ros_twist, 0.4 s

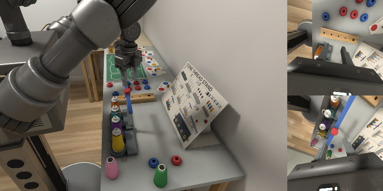R 404 -48 319, 0 0 -100, 81 58 0, 51. L 439 241 241, 0 0 -100, 100 -9 0, 38. Base. Camera 291 -661 675, 22 79 -57, 96 -27 1

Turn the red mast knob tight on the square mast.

right_twist: {linear: {x: 0.076, y: -0.154, z: 0.029}, angular: {x: 0.00, y: 0.00, z: 0.41}}
right_gripper: {position: 0.051}
left_twist: {linear: {x: 0.000, y: 0.000, z: 0.000}, angular: {x: 0.00, y: 0.00, z: 0.00}}
left_gripper: {position: 0.038}
cmd_vel: {linear: {x: 0.000, y: 0.000}, angular: {z: 0.000}}
